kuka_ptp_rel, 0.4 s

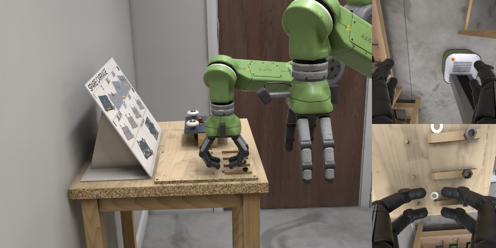R joints -24 11 28 61 135 125 -16, 512 -11 845, -1 -1 -100, -100 8 1, 21, tips 18 -19 131, 18 18 130, -18 18 131, -18 -18 131. L joints 29 -37 92 62 72 -162 134, 386 364 1009, 0 0 -100, 0 -100 0, 126, tips 18 74 147, 18 -74 147, -18 -74 147, -18 74 147. Torso joints 767. Base. Camera 584 1164 1336, 2 -95 -30, -100 -1 -5

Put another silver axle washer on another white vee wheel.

R: PTP_REL {A1 -1.61, A2 1.48, A3 -1.39, A4 -1.83, A5 1.79, A6 -2.54, A7 -3.62}
L: PTP_REL {A1 0.01, A2 0.05, A3 -0.02, A4 -0.03, A5 0.00, A6 0.01, A7 -0.01}
